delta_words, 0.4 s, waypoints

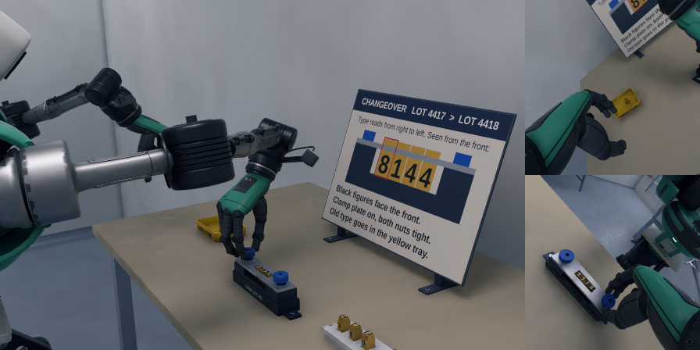R -43 441 1085, 1 100 1, -71 1 -70, 23, tips 15 28 125, 24 65 126, 6 65 126, -10 40 66, -21 39 59. L -227 346 1291, 0 100 -1, -87 0 -49, 51, tips 15 -14 124, 23 -80 126, 6 -79 125, -10 -40 66, -21 -39 59. Base. Camera 511, -1 27 96, 100 4 0

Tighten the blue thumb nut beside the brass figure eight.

R right 1 down 1 cw 21 close 18t501518495i498489497m500491498r500500498l500500498 L right 1 ccw 1 open 1t500500500i501500500m501500500r500500500l500500499 B500500500
